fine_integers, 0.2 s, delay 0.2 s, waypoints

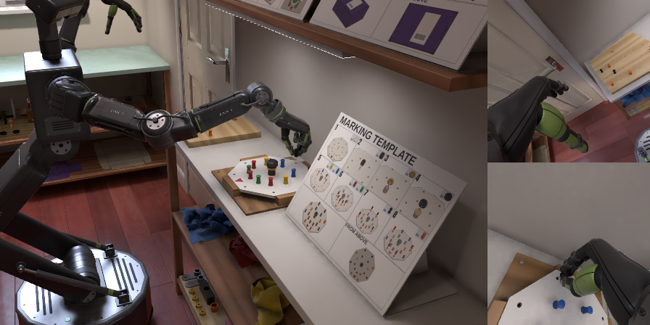R 655 -516 73, 7 -3 -100, 97 -21 8, 4, tips 15 36 124, 24 54 126, 6 56 125, -10 43 56, -22 42 51. L 288 175 343, 0 0 -100, -100 0 0, 96, tips 15 12 123, 21 -106 124, 4 -106 125, -13 -107 122, -28 -104 102. Base. Camera -25 -1737 685, 35 84 -42, 92 -38 0
65473,-51566,7340,23899,19313,619,383,1492,3638,12372,2368,5445,12576,627,5597,12538,-993,4311,5553,-2179,4183,5068,28776,17476,34305,22219,-22208,-27,9600,1502,1197,12309,2111,-10564,12424,399,-10618,12530,-1255,-10691,12154,-2815,-10436,10223,0,0,0

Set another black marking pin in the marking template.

65437,-51735,6427,23904,19318,613,0,1692,5438,11672,2168,4445,12176,527,4697,12038,-1006,4339,5537,-2140,4182,5064,28787,17552,34290,22220,-22210,-7,9600,1500,1194,12310,2112,-10562,12425,399,-10616,12531,-1257,-10692,12153,-2816,-10435,10223,-24,11,2
